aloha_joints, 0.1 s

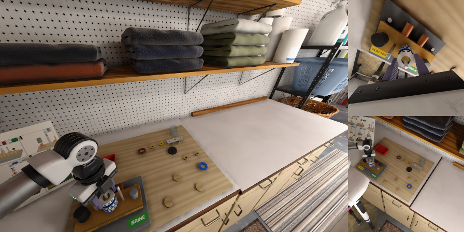R joints -91 102 70 137 67 94 85, 523 98 126, 0 0 -100, 71 -70 0, 44. Torso joints 674. Base. Camera 253 -35 556, 79 -33 -51, -39 -92 0
[-1.588, 1.779, 1.213, 2.398, 1.162, 1.649, 1.482, 0.40, 0.674, 0.000, 0.000, 0.000]

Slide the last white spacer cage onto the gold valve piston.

[-1.589, 1.768, 1.238, 2.409, 1.188, 1.637, 1.479, 0.28, 0.674, 0.000, 0.000, 0.000]
